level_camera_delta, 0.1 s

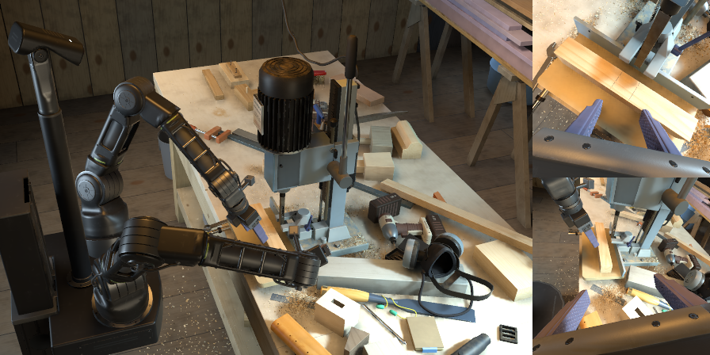R 107 1086 1208, 7 61 79, 88 -41 24, 110. L -16 1236 1501, 34 89 29, 65 0 -76, 65. Camera 1357, 1 57 82, 100 -1 0

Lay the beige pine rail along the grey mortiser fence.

R500500500500500500500 L494522513501528500500
